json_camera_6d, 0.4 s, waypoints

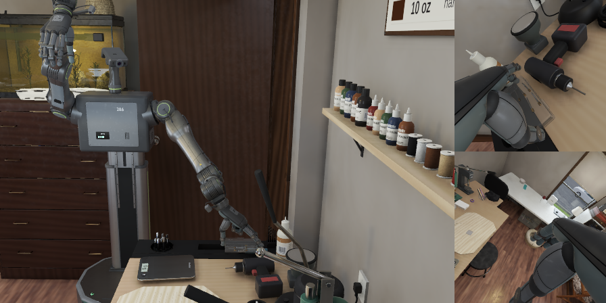R -572 -321 1466, -2 96 27, 0 27 -96, 114, tips 18 -13 147, 25 124 148, 5 125 149, -15 125 145, -33 123 122. L 25 380 1706, -9 96 28, -97 -14 17, 114, tips 17 -14 149, 32 -171 115, 4 -158 139, -12 -45 69, -25 -45 65. Camera 902, 1 -96 -27
{"right": {"position": [-0.572, -0.321, 1.466], "rotation": [1.000, 0.015, 0.007, 0.002, 0.272, -0.962], "gripper": 0.114, "thumb": [0.018, -0.013, 0.147], "index": [0.025, 0.124, 0.148], "middle": [0.005, 0.125, 0.149], "ring": [-0.015, 0.125, 0.145], "little": [-0.033, 0.123, 0.122]}, "left": {"position": [0.025, 0.380, 1.706], "rotation": [-0.203, 0.257, -0.945, -0.975, -0.142, 0.171], "gripper": 0.114, "thumb": [0.017, -0.014, 0.149], "index": [0.032, -0.171, 0.115], "middle": [0.004, -0.158, 0.139], "ring": [-0.012, -0.045, 0.069], "little": [-0.025, -0.045, 0.065]}}

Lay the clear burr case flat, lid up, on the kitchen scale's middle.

{"right": {"position": [-0.572, -0.321, 1.466], "rotation": [1.000, 0.014, 0.007, 0.003, 0.270, -0.963], "gripper": 0.114, "thumb": [0.018, -0.013, 0.147], "index": [0.025, 0.124, 0.148], "middle": [0.005, 0.125, 0.149], "ring": [-0.015, 0.125, 0.145], "little": [-0.033, 0.123, 0.122]}, "left": {"position": [-0.085, 0.375, 1.683], "rotation": [-0.210, 0.261, -0.942, -0.973, -0.148, 0.176], "gripper": 0.114, "thumb": [0.016, -0.027, 0.148], "index": [0.032, -0.171, 0.115], "middle": [0.005, -0.148, 0.145], "ring": [-0.012, -0.045, 0.070], "little": [-0.025, -0.045, 0.065]}}
